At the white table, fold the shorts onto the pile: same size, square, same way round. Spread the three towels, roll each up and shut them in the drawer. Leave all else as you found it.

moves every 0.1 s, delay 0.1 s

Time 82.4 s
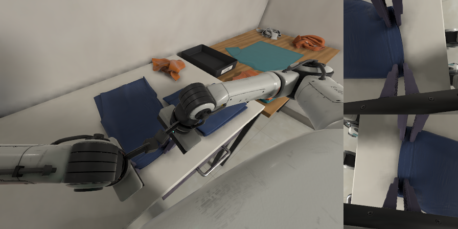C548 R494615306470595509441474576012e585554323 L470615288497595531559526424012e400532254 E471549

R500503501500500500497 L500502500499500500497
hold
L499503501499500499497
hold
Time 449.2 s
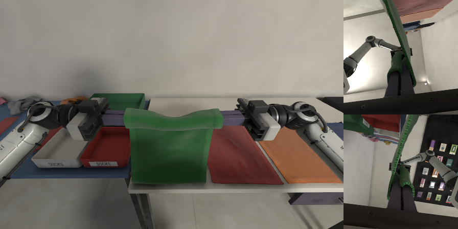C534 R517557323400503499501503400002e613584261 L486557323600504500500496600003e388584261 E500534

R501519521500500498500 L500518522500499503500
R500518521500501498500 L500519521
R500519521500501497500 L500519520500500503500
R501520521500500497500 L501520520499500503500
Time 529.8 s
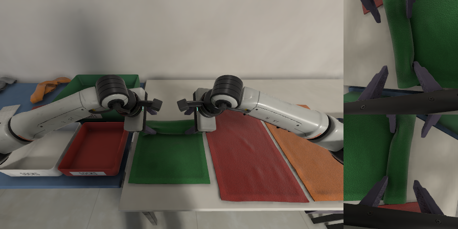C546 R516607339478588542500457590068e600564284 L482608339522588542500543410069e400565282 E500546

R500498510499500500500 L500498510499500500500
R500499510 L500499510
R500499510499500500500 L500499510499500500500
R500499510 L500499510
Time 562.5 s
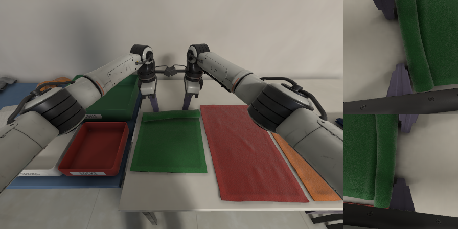C546 R516617368490599500500499600000e554549299 L482617366510599501500501400000e440552298 E500546

R500497489 L500497489
R499495489 L500495491
R500494490 L500493492
R500493491 L499493492
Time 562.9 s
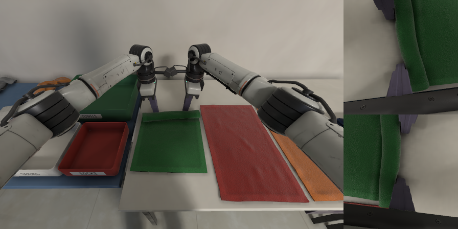C546 R516615363489599500500500600000e563552299 L482615361510599500500500400000e434554298 E500546

R500493491 L500493492
R500493491 L500493492
R500494491 L500494491
R500495490 L500495491
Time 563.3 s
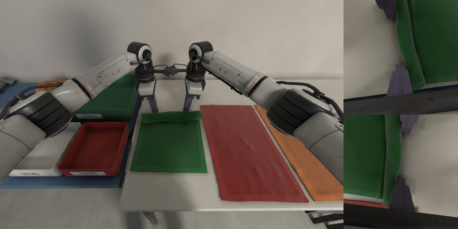C546 R516612360489599500500500600000e567552298 L482613358510599500500500400000e431554298 E500546

R501496489 L500496491
R500497489 L500498490
R500498489 L500499489
R500499489 L500499489
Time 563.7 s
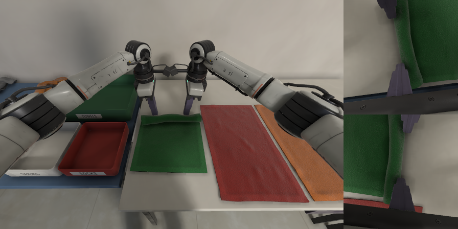C546 R516611355489599500501500600000e571554298 L482611354510599500500500400000e427555297 E500546

R500500489 L500499490
R500500489 L500500490
R500500489 L500500489
R500500488 L500501489
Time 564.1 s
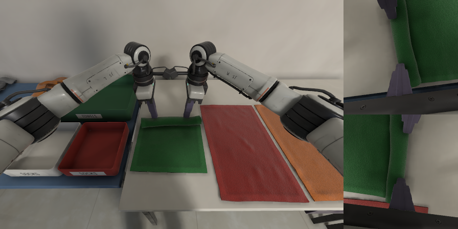C546 R516610350489599500500500600000e575555297 L482611350510599500500500400000e424556296 E500546

R499500488 L500501489
R500501489 L500501489
R500501489 L500500489
R500501489 L500500488
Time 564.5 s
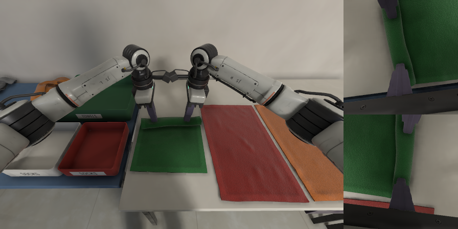C546 R516610345489599500501500600000e578557296 L482611345510599500500500400000e421558295 E500546

R500500489 L500500488
R500500489 L500501489
R500500489 L500501489
R500499489 L500499490
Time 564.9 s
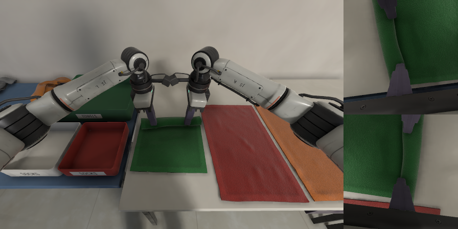C546 R516611340489599500500500600000e581558295 L482611340510599500500500400000e418559293 E500546

R500495492 L500494493
R500490497 L500490496
R500487502 L501487501
R499486507 L501486505
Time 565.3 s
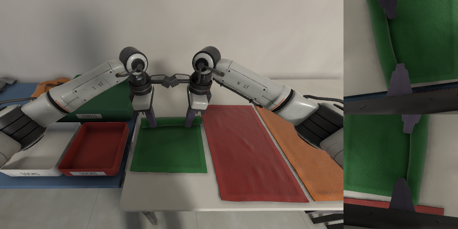C546 R516608337489599500500500600000e583558294 L482609337510599500500500400000e416559293 E500546

R499489514 L500489510
R500493519 L499493515
R501497520 L500497517
R500500519 L501500517
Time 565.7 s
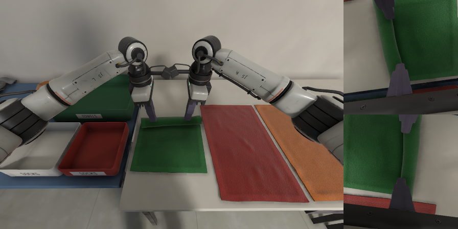C546 R516604343489599499500501600000e580554296 L482604341511599500500500400000e419556295 E500546

R500502519 L500502519
R500503519 L500503519
R500503516 L500503517
R500503512 L500503513
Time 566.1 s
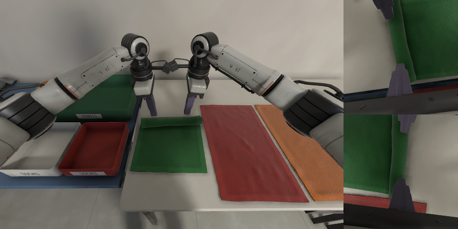C546 R516604351489599499500501600000e574552298 L482605349510599499500499400000e424554296 E500546

hold
hold
hold
hold
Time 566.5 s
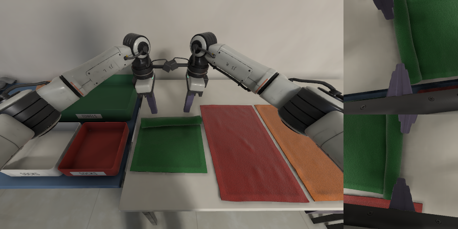C546 R516605354489599499500501600000e572551298 L482605352510599500500500400000e426553297 E500546

R501501506500500500510 L500501506500499500510
R501503511500499501517 L500502511500499499517
R500505515 L500504514
R499506516501500501526 L500506515500500499526
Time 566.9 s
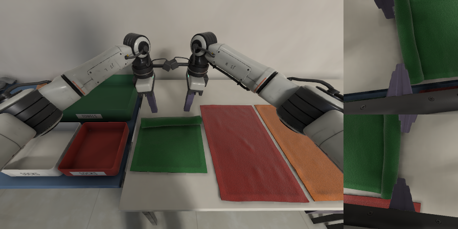C546 R516606357488599499500501600001e569550299 L482606355511599500501500400000e429552298 E500546

R499507513501500501500 L500507513500500498500
R500509510501500501504 L499508510501500498505
R500510506 L499510506
R500511502500500501500 L500511503
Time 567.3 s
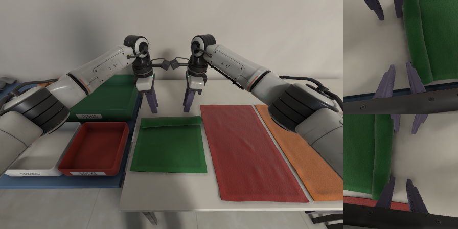C546 R516609362487599500499500600030e565550299 L482609360513599500501500400030e431552298 E500546

R500513500 L500513500500500500500
R500515500 L500514499
R500513499 L500513499
R500509499 L500510499
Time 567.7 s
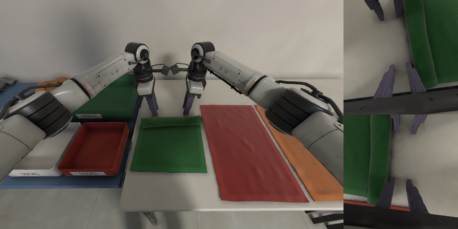C546 R516614362486599500499500600030e565552299 L482614360514599500501500400030e432554298 E500546

R501505499
L500501500
hold
hold
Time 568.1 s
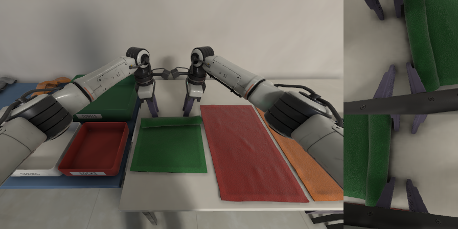C546 R516617362486599500499500600030e565554298 L482617360514599500501500400030e431556297 E500546

hold
R499499495 L500499495
R499497490 L501498491
R500496488 L500496490
R500494490 L500494490
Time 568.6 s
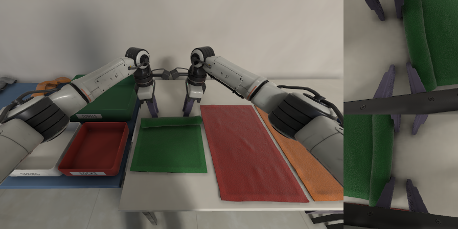C546 R516616359486599500499500600030e568555298 L482616357514599500501500400030e429556297 E500546

R500493490 L500493491
R500492490 L500492491
R500492490 L500491492
R500492491 L500492492
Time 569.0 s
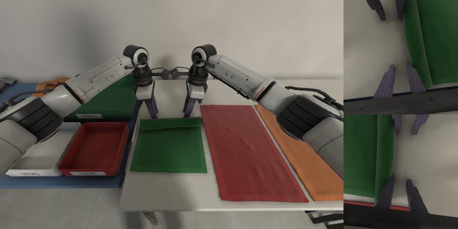C546 R516613355486599500500500600030e572555297 L482613354514599500501500400030e426556296 E500546

R500493490e505503499 L500493491
R500494489 L500494490
R500496489 L500496489
R500497488 L500498489
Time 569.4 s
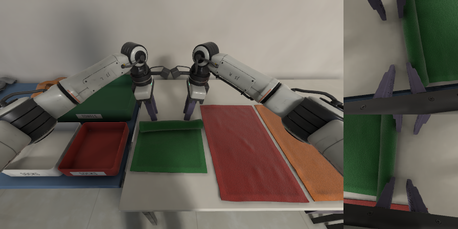C546 R516610350486599500500500600030e577556296 L482610349514599500501500400030e422557295 E500546

R500498488 L500499489
R500499488 L500499488
R500500487 L501499488500501499500
R500500487 L500500488
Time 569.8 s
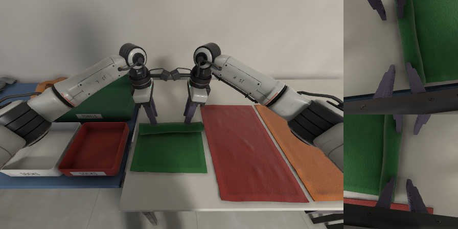C546 R516609345486599500499500600030e579557295 L482610344514599500501500400030e419557294 E500546

R500500488 L500500488
R500501488 L500500488
R500501488 L500500488
R500500487 L500501488
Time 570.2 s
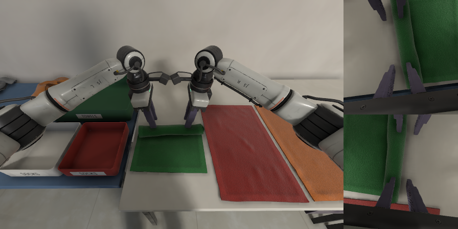C546 R516610339486599500500500600030e583559294 L482609339514599500500500400030e415559292 E500546

R500500487 L500500488
R500500488 L500500487
R500499488 L500499487
R500499488 L500499488
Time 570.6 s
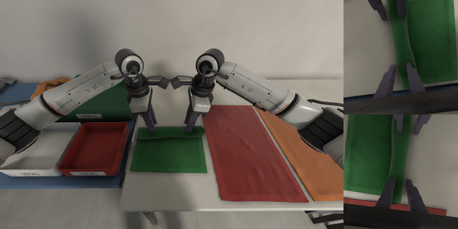C546 R516609335486599500500500600030e585560293 L482610334514599501500501400030e413560291 E500546

R500500488 L500499488
R500500487 L500500487
R500499487 L500500487
R500499488 L500499488
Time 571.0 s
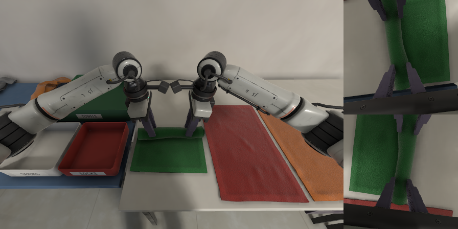C546 R516609329486599500500500600030e588561291 L482609328514599501500501400030e411561290 E500546

R500500488 L500499488
R500500488 L500500487
R500500487 L500500487
R500500487 L500500488
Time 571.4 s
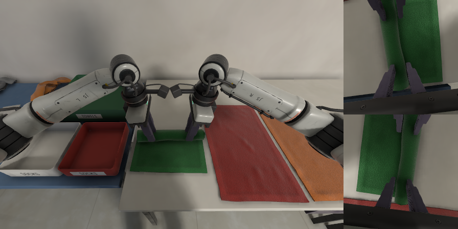C546 R516609324486599500500500600030e590562290 L482609323514599501500500400030e409562289 E500546

R500500488 L500500488
R500500488 L500500488
R500500487 L500500488
R500499488 L500499488
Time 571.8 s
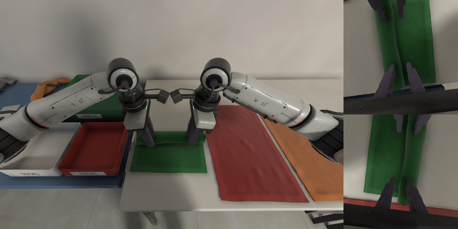C546 R516609318486599500500500600030e591563289 L482609318514599501500500400030e407563288 E500546

R500493492 L500493491
R500487497 L500488497
R500487503 L500487503
R499489510 L500489509
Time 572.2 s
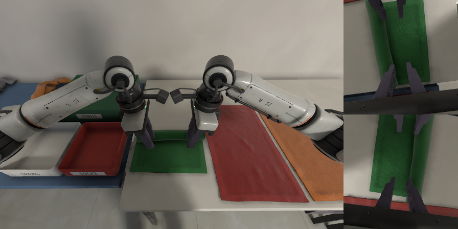C546 R516605316486599500500500600030e592563289 L482605315514599500500500400030e406562287 E500546

R499492519 L500492517
R500494526 L500494523
R501496529 L500496526
R500498529 L500498526
